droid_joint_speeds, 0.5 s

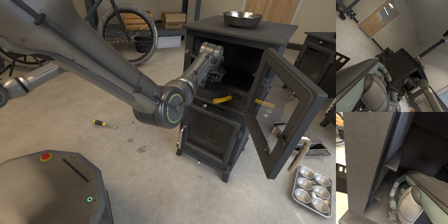R joints 35 15 70 22 -60 9, 812 -265 506, 9 21 -97, 100 -2 9, 0, tips 17 42 128, 26 67 131, 8 53 83, -12 49 74, -26 48 67. L joints 5 4 96 86 -52 14, 580 72 603, 0 -100 0, -100 0 1, 19, tips 20 -30 128, 20 -82 130, 7 -51 88, -12 -48 78, -26 -47 71. Torso joints 462. Camera 56 -580 921, 66 46 -59, 59 -81 3

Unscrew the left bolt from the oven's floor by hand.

[0.00, 0.00, 0.00, 0.00, 0.00, 0.00, 1.00, -0.017, -0.020, 0.008, 0.016, 0.018, 0.008, 0.000, 0.000, 0.000, 0.000, 0.000, 0.000, 0.000, 0.000, 0.000, 0.00, 0.00, 0.00, 0.00, 0.00, 0.00, 0.83, 0.000, 0.000, 0.000, 0.000, 0.000, 0.000, 0.000, 0.000, 0.000, 0.000, 0.000, 0.000, 0.000, 0.000, 0.000, 0.000]
